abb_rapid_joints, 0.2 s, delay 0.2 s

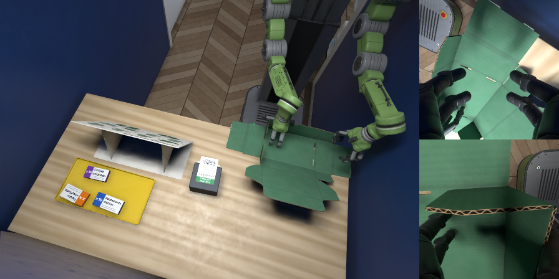R joints -17 1 34 67 48 -127 -115, 492 -54 18, -1 5 -100, -100 4 1, 109, tips 18 -61 147, 18 63 147, -18 63 147, -18 -63 147. L joints 6 6 57 44 63 -138 -104, 559 202 122, 0 -17 -99, 90 44 -8, 62, tips 18 36 141, 18 -41 145, -18 -35 141, -18 35 141. Torso joints 719. Base. Camera 1112 -249 1101, -42 -9 -90, -24 97 2
T_ROB_R: MoveAbsJ [-17.4,1.2,34.1,66.6,48.1,-126.7,-115.0], vmax, fine, tool0;
T_ROB_R: g_MoveTo 108.6;
T_ROB_R: Set_thumb [18.4,-61.5,147.5];
T_ROB_R: Set_index [18.4,63.1,146.8];
T_ROB_R: Set_middle [-18.4,63.3,146.7];
T_ROB_R: Set_ring [-18.4,-63.0,146.7];
T_ROB_L: MoveAbsJ [5.6,5.8,57.4,43.7,63.0,-138.3,-103.5], vmax, fine, tool0;
T_ROB_L: g_MoveTo 61.5;
T_ROB_L: Set_thumb [18.3,36.2,141.4];
T_ROB_L: Set_index [18.4,-41.4,145.1];
T_ROB_L: Set_middle [-18.4,-34.9,140.8];
T_ROB_L: Set_ring [-18.4,34.8,140.7];
Set_torso [718.8];
Set_base [0.0,0.0,0.0];

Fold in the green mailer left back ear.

T_ROB_R: MoveAbsJ [-16.2,4.4,31.9,62.2,49.9,-126.4,-116.6], vmax, fine, tool0;
T_ROB_R: g_MoveTo 94.7;
T_ROB_R: Set_thumb [18.2,-56.7,147.9];
T_ROB_R: Set_index [18.4,53.4,148.7];
T_ROB_R: Set_middle [-18.4,52.6,149.0];
T_ROB_R: Set_ring [-18.4,-52.8,148.8];
T_ROB_L: MoveAbsJ [5.6,17.9,44.6,40.7,56.3,-128.3,-111.0], vmax, fine, tool0;
T_ROB_L: g_MoveTo 65.0;
T_ROB_L: Set_thumb [18.3,40.2,141.7];
T_ROB_L: Set_index [18.4,-40.5,142.4];
T_ROB_L: Set_middle [-18.4,-40.7,141.7];
T_ROB_L: Set_ring [-18.4,40.8,141.8];
Set_torso [717.8];
Set_base [0.1,0.0,0.0];
